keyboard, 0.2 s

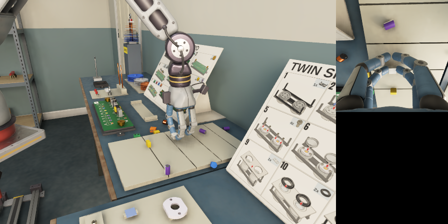R 40 304 604, 4 100 3, 41 1 -91, 2, tips 18 -10 145, 18 8 144, -18 16 146, -18 -15 147. Base. Camera 339, 0 37 93, 100 0 0

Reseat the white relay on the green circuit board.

> d12 r15 s3 i7 x2 thumb 0 2 -1 index 0 -2 -1 middle 0 -2 -1 ring 0 2 -1
